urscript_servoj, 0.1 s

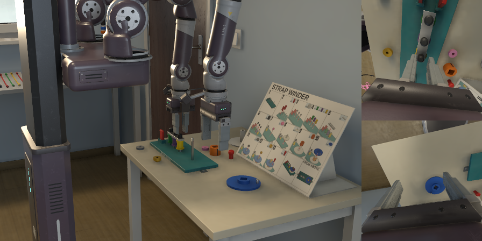R joints 17 38 35 118 -1 -11 -16, 295 -258 171, 0 0 -100, 0 100 0, 94. L joints -11 64 20 102 2 -6 -81, 365 131 85, 0 0 -100, 100 0 0, 26. Torso joints 838. Base. Camera -362 -1446 629, 40 87 -28, 91 -42 0
servoj([0.2893, 0.6640, 0.6139, 2.0523, -0.0113, -0.1879, -0.2780]) # right
rq_move(0) # right
servoj([-0.1907, 1.1100, 0.3566, 1.7818, 0.0392, -0.1050, -1.4144]) # left
rq_move(185) # left
set_torso([0.838])
set_base([0.000, 0.000, 0.0000])

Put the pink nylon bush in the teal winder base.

servoj([-0.1718, 1.0896, 0.3166, 1.7500, 0.0628, -0.0120, -1.4612]) # left
rq_move(122) # left
